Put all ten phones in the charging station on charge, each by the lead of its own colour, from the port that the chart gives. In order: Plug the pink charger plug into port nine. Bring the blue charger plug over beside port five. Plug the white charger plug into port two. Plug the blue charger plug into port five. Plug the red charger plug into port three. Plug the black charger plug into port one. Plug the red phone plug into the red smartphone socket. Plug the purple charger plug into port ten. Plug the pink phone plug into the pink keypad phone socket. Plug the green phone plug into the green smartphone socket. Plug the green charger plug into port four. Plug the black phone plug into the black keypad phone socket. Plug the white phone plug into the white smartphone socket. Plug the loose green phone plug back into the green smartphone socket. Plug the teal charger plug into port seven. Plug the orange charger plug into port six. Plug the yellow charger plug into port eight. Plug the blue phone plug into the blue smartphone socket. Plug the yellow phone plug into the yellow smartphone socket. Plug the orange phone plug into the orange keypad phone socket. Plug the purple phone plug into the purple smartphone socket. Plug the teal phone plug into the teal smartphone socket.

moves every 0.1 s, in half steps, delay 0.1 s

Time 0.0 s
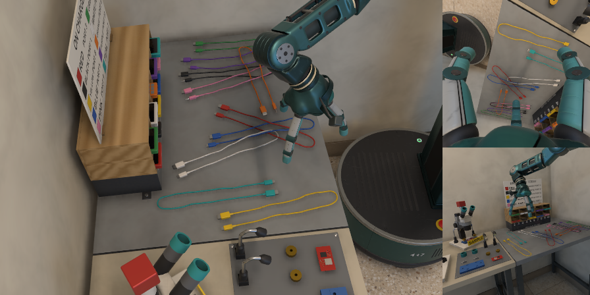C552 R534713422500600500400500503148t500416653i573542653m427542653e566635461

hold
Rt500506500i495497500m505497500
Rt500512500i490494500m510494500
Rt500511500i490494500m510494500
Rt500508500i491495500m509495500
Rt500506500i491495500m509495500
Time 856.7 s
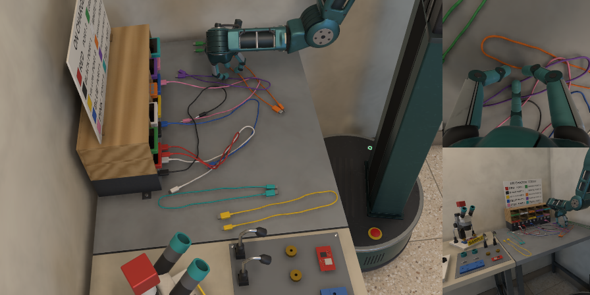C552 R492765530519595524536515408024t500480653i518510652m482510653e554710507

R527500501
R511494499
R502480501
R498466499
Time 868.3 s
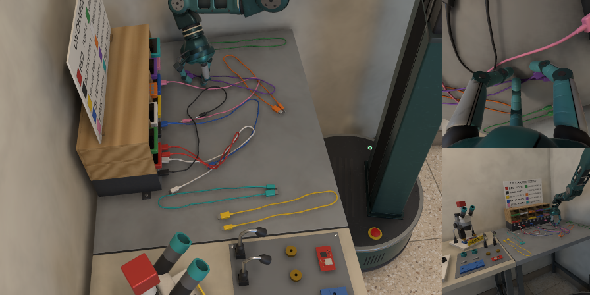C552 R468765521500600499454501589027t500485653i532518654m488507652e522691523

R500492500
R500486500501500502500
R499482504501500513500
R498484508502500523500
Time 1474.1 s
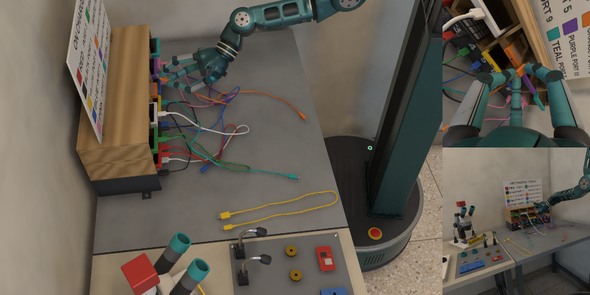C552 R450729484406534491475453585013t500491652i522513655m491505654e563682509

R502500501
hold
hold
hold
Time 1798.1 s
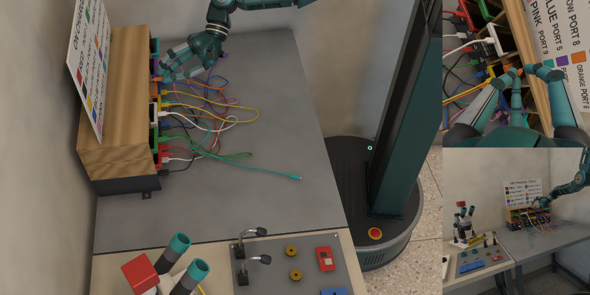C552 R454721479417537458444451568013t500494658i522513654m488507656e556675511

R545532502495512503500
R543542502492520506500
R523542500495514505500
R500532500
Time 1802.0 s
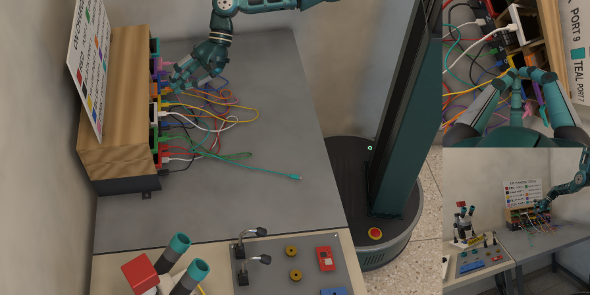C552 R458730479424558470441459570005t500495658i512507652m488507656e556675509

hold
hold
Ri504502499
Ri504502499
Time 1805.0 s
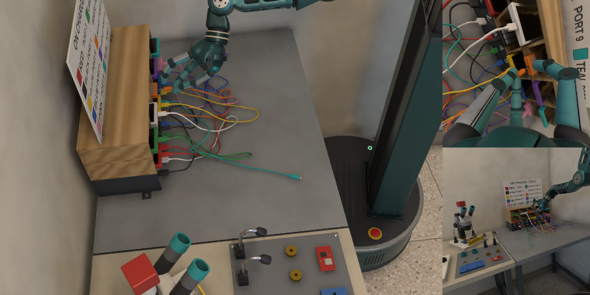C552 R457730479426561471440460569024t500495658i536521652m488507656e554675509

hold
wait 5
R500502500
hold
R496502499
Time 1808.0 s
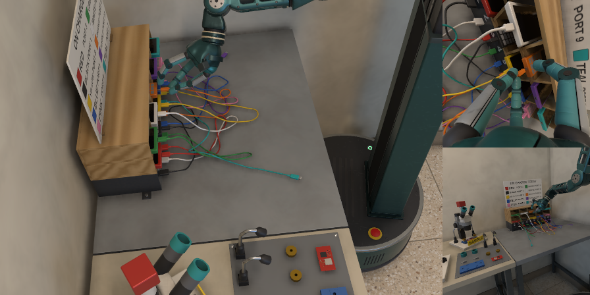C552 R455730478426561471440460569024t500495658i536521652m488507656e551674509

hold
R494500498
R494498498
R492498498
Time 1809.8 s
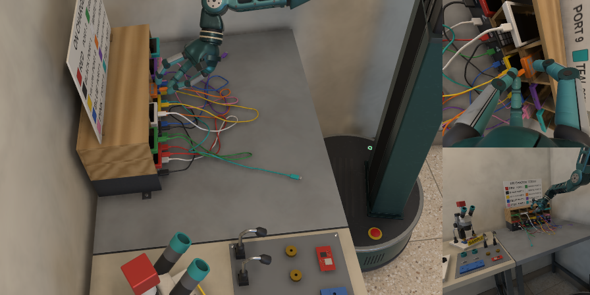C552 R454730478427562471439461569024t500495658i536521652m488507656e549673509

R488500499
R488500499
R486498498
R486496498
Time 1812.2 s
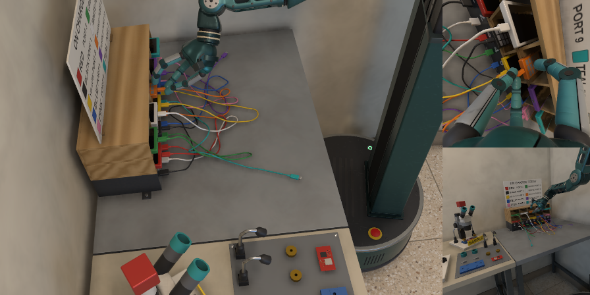C552 R452730478427562471439461569026t500494658i538522652m488507655e547673509

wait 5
R490498499t500501497i488493501m499501497
R494500498t500485491i478488500m494503496
R500500500t500483491m494504496
R506502500t500480495
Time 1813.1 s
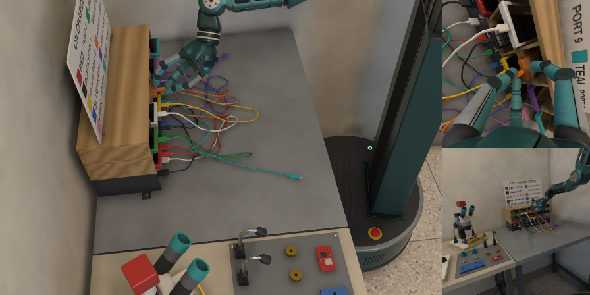C552 R451730478426561471440460569022t500487653i524514653m486508652e548673509

R508502500t500495500m498501500
R506500500t500502503m500500502
R504500499t500506502
R504500501
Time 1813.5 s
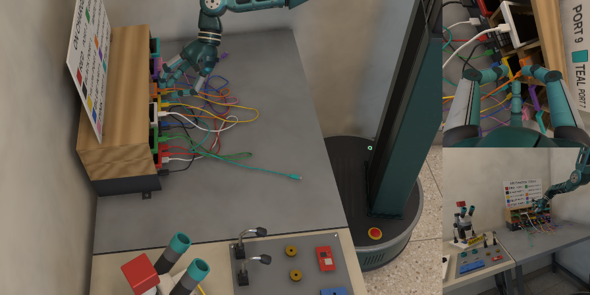C552 R453730478426561471440460569025t500478652i517510652m482510652e549673509

R508496500
R516492500
R527486501
R534478503
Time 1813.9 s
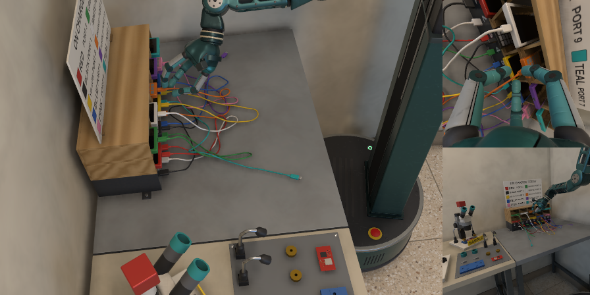C552 R455729478426561471440460569022t500481653i517510652m483510653e553675509

R540474505
R540476505
R524486503
hold
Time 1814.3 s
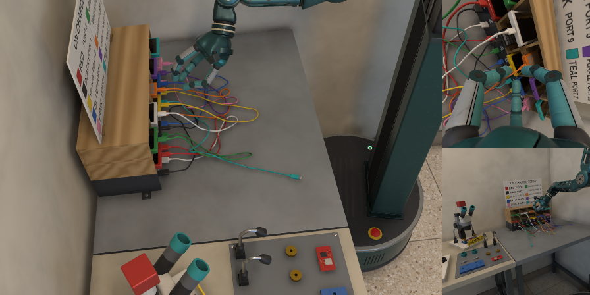C552 R463724479426561471440460569022t500481653i517510652m483510653e561677509

hold
R498500499
hold
hold
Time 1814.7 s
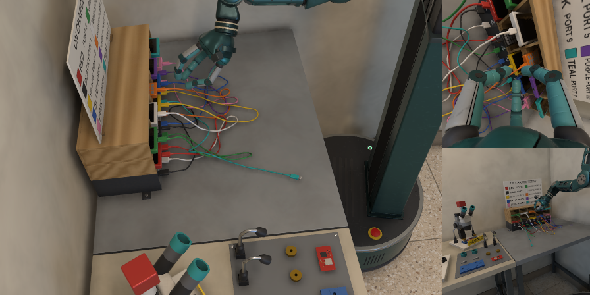C552 R463724479426561471440460569022t500481653i517510652m483510653e561677509

hold
hold
hold
R518496524501508498500t500502500i498499500m503498500
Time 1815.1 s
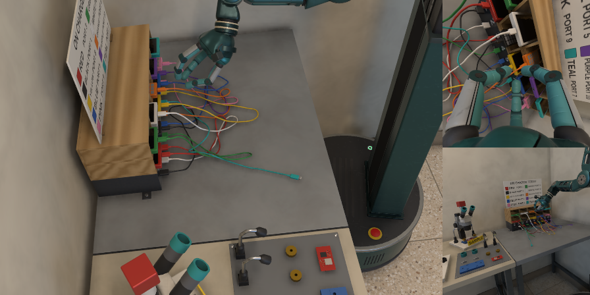C552 R463724479426561471440460569022t500481653i517510652m483510653e561677509

R536494548499518498500t500502499i497498499m504498498
R550494564498536493500t500507497i492495496m509495496
R551494570497552489500t500502499i498499499m502499499
R544498571494562484500t500504499i495497498m506497498
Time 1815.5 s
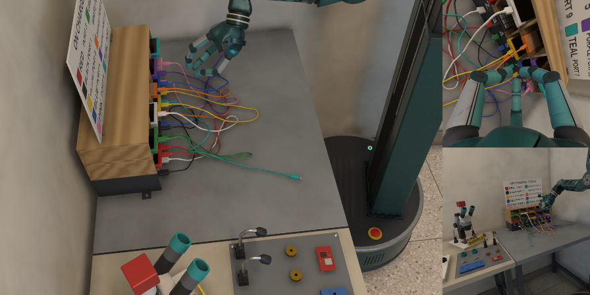C552 R472722492425565488456464582010t500486651i511507650m489506650e574678510

R535502566490564483500t500506497i492495495m509495495
R526506561488564484500t500498502i503502502m497502502
R521510558486564484500
R517512557483564485500
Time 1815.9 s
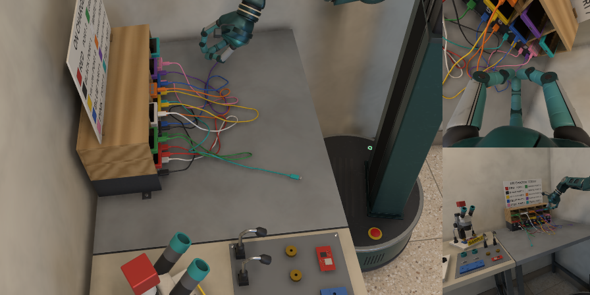C552 R479724506435574516495475597011t500486652i512507651m489506651e582678510

R513512556481562486500
R512514553480562488500
R510516553478562490500
R508518552477562492500
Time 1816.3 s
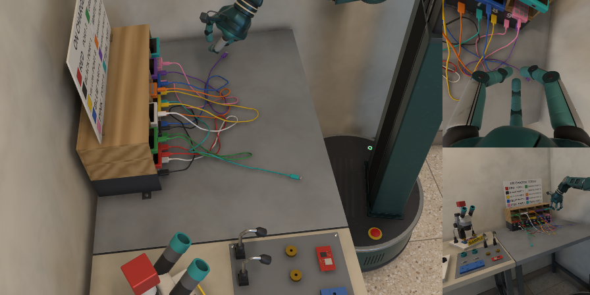C552 R482727520455584530543490590015t500484653i514508652m486508652e581678510

R506518552477562492500
R507520550475562493500
R507524550475562493500
R505528549474562495500
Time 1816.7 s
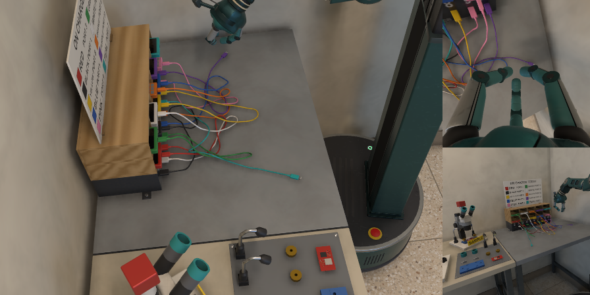C552 R484732529472591531574500567015t500484653i514508652m486508652e578678510

R503532549474560495500
R503538549473560494500
R503544549473560492500
R500554546474560490500
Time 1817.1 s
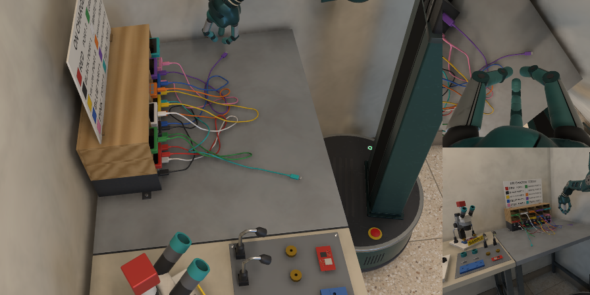C552 R485740539489597521596505528015t500484653i514508652m486508652e571678512

R498562543474558489500
R496562536477546487500
R496556528484530489500
R498534516491514493500
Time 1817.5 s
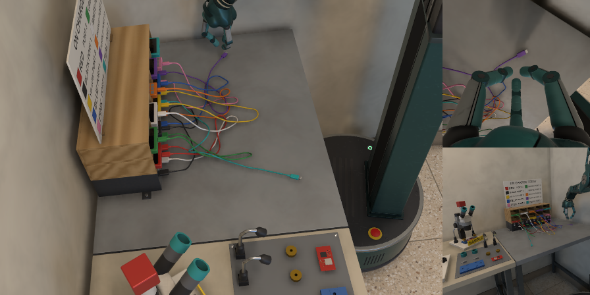C552 R485753547502600505600498494015t500484653i514508652m486508652e560676518

hold
hold
R502500499502500501500
hold
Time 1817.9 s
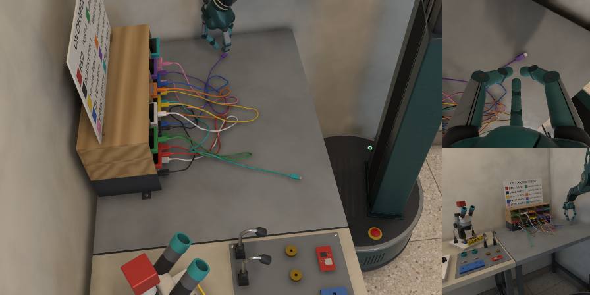C552 R485754547503600504600497492015t500484653i514508652m486508652e558676519

R500500500
Ri504502500
hold
hold
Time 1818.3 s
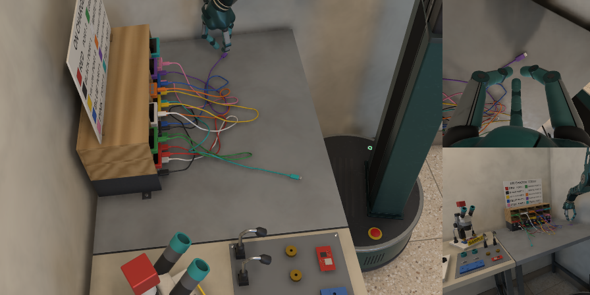C552 R485754547503600505600497492018t500484653i517510652m486508652e558676519

Ri504502500
Ri504503500
Ri505503500
hold
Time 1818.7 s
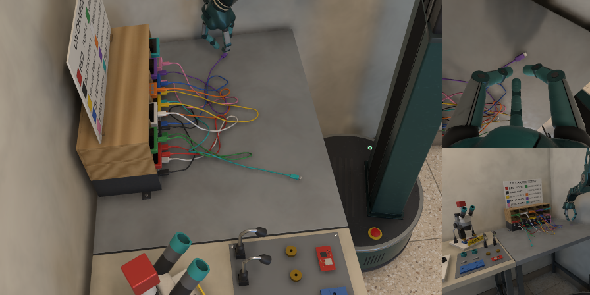C552 R485754547503600505600497492021t500484653i522513652m486508652e558676519

hold
hold
hold
Ri499499500
hold
hold
hold
hold
hold
hold
hold
hold
hold
hold
hold
hold
hold
Ri502501500
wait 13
R499516504502498501500
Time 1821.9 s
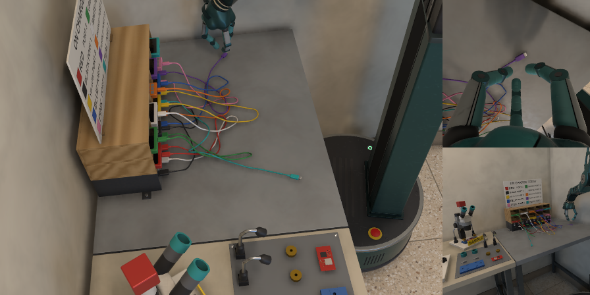C552 R485754547503600505600497492023t500484653i524514652m486508652e558676519

R498530508504496501500
R495538509504494499500
R495536509
R498530508495496505500
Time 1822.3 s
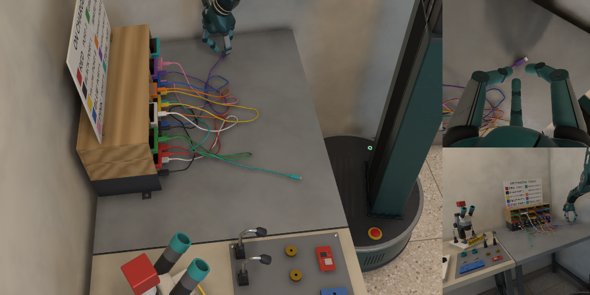C552 R484761549504600507600497495023t500484653i524514652m486508652e554674520

R501524504487498511500
R501516502490500507500
R502510501
R500506500
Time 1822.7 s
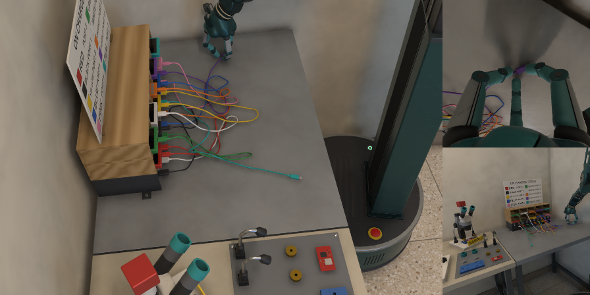C552 R484765550499600501600501496023t500484653i524514652m486508652e553673523

R501506498i500500501
R501506498
Ri499499501
hold
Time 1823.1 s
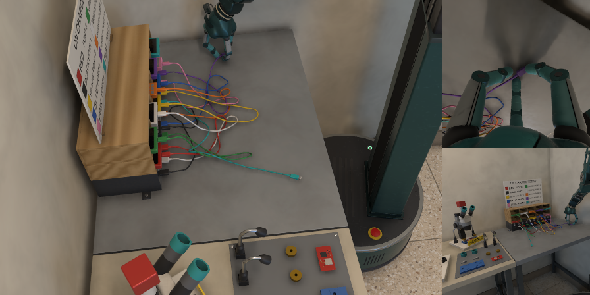C552 R484766550499600501600501496023t500484653i524514652m486508652e552673523

R501504498498500501500
hold
hold
hold
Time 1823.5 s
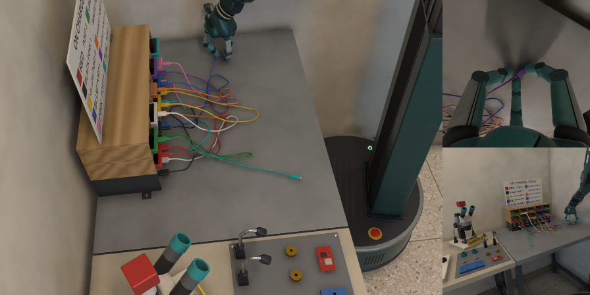C552 R484766550498600501600502496023t500484653i524514652m486508652e553673523

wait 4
R501504498498500501500
R501504498495500503500
hold
R501504498
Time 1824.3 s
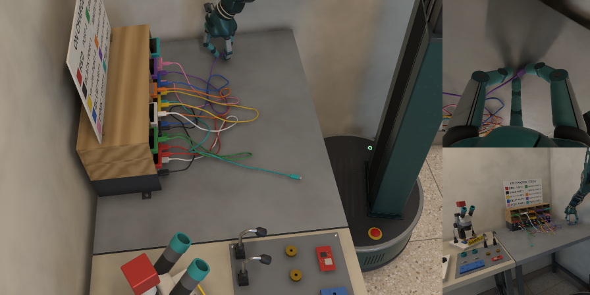C552 R484765550497600500600503495023t500484653i524514652m486508652e553673523

hold
hold
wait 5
R501504498496500501500
R502502499493500502500
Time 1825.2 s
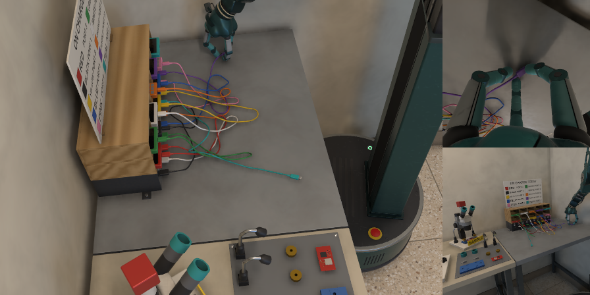C552 R484765550497600499600503496023t500484653i523513652m486508652e553673524

R502502499493500502500
hold
hold
hold
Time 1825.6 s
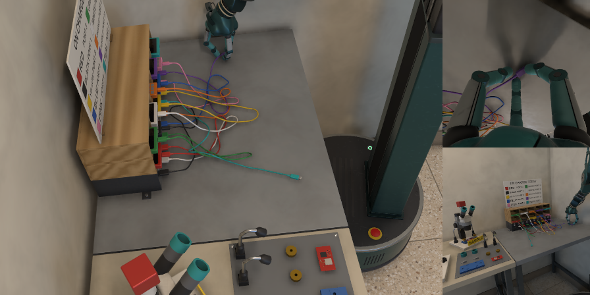C552 R485765550496600496600504495022t500484653i523513652m486508652e553673524

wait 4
Rt500505500m504498500
hold
Rt500506500
Rt500504500m505497499
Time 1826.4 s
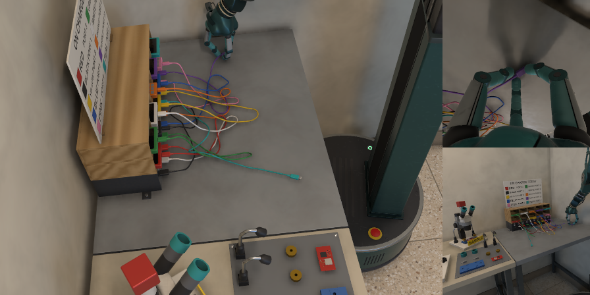C552 R485765550496600496600504495017t500488653i523513652m489506653e553673524

Rt500504499m505497499
Rt500505498
Rt500507497m506497498
Rt500509496m507496496
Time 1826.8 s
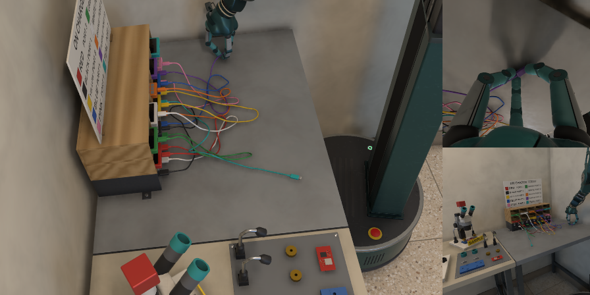C552 R485765550496600496600504495015t500490653i523513653m491505653e553673524

Rt500509496m508495496
Rt500510495
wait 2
R501498496501498498500
R501490496505498497500
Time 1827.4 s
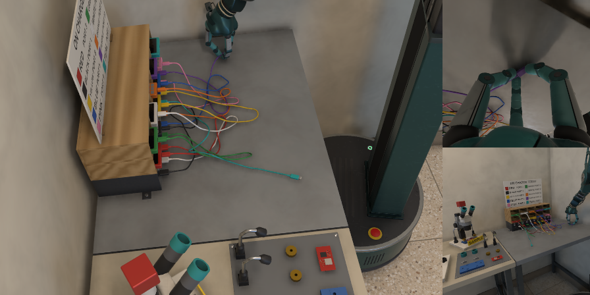C552 R485765550496600496600504495014t500491653i523514653m491505653e553673524

R499480496512500493500t500500499m505497497
R499474498515502490500m507496496
R499480498513500491500t500501499m508495495
Rt500503499
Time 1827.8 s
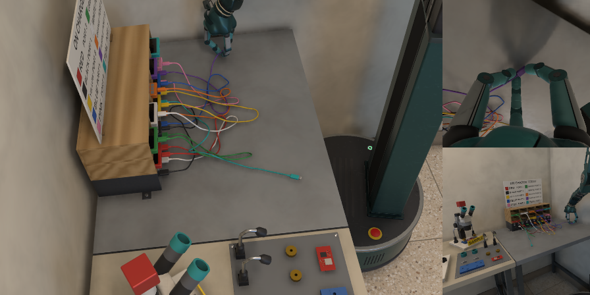C552 R485761550501600505600499496014t500490653i523513653m492505653e555674521

Rt500505498
Rt500507498m508495495
hold
hold
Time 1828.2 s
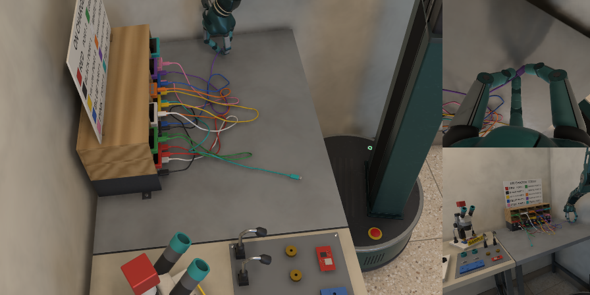C552 R485761550502600506600498496014t500490653i523513653m492505652e555674521

hold
hold
hold
Rt500502499i496498501m503498499
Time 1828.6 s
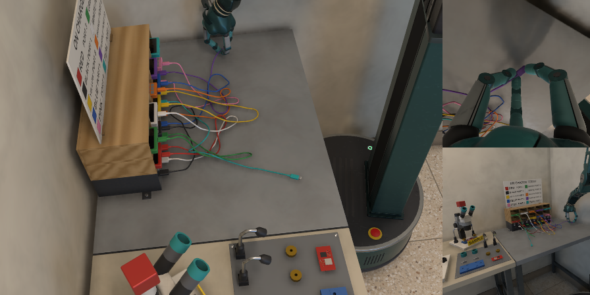C552 R485761550502600506600498496013t500491653i523513653m492505652e555674521

Rt500503498m505497498
Rt500504497m507496497
Rt500505496i495497500m508495496
Rt500507495i494497499
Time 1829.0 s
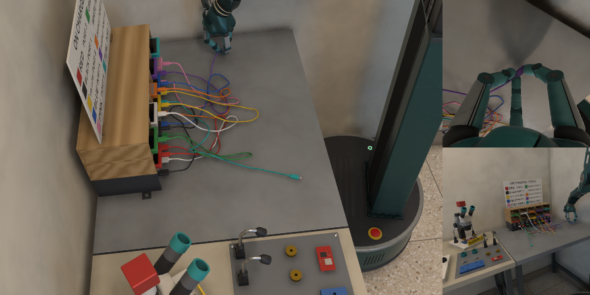C552 R485761550502600506600498496012t500490653i520512654m492505653e555674521

Rt500508495m508495495
Rt500509496
hold
hold
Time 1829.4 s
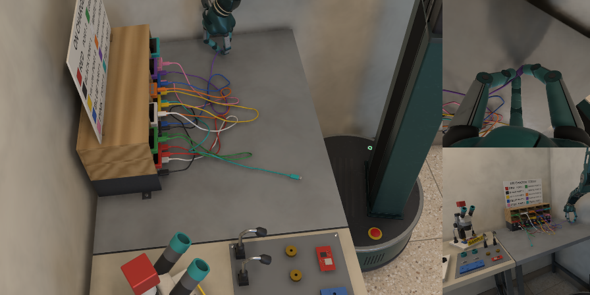C552 R485761550502600506600498496011t500491652i520511655m492504652e555674521

hold
hold
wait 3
R511478484503496505500
R520456466508488508500
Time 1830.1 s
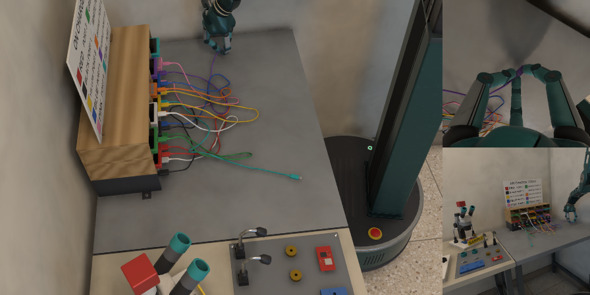C552 R486758548500600508600500498011t500491652i520511655m492504652e558675519

R528442452517470513500
R525438447526454518500
R521442448530446519500
R516446450532442517500
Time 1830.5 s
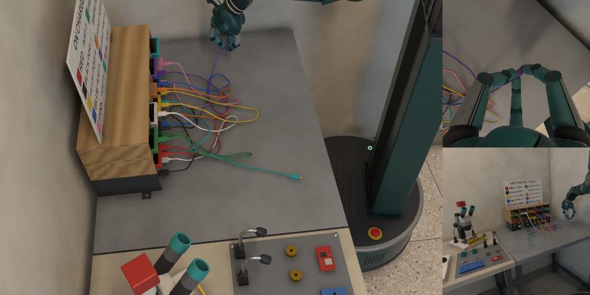C552 R490745538483596524594509532011t500491652i520511655m492504652e576678511

R509450453531442515500
R505454452532442513500
R499458452531442515500
R495462453531442515500
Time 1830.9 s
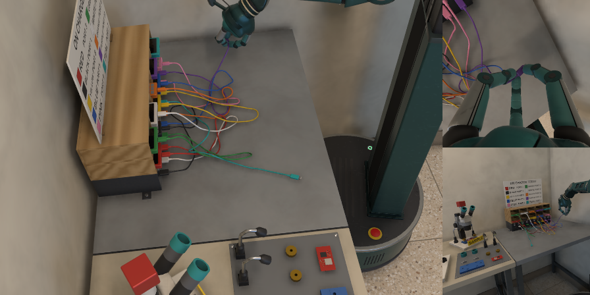C552 R490736529463587533575507565011t500491652i520511655m492505652e589678508

R488464453533444516500
R480468453532444517500
R473474455531444517500
R465480455530444519500
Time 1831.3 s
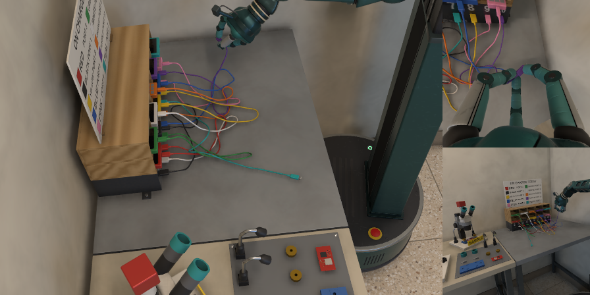C552 R486729519440573532542495591011t500491652i520511655m492505652e593677508

R459484453531444521500
R453488453531446523500
R444492457531448523500
R437496459530450525500
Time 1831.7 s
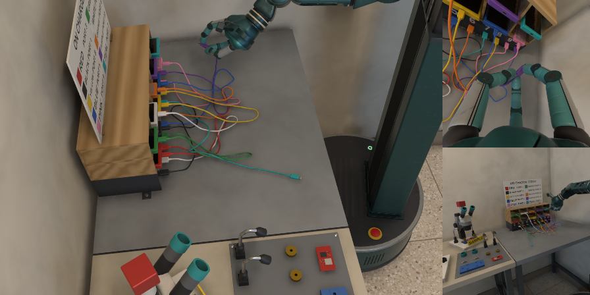C552 R475726509419555519507477597011t500491652i520511655m492505652e588678509

R429502465528452525500
R423506472525456524500
R419508477519460520500
R422510482515468515500
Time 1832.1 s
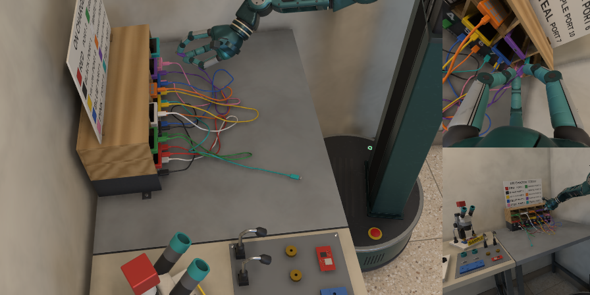C552 R459727502408538499482459589011t500491652i520511655m492505652e572678511

R432506489510478509500
R448502492507488504500
R472500496
R490500497500498500500
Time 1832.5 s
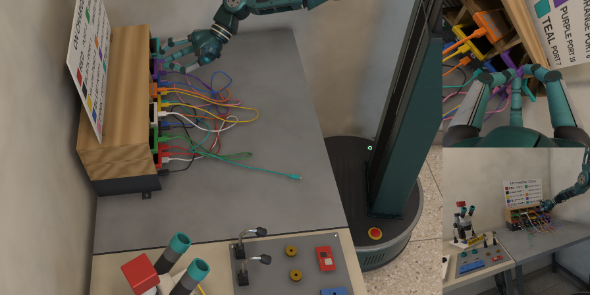C552 R448727500406534491475453585011t500491652i520511655m492505652e559676512

hold
hold
hold
hold
hold
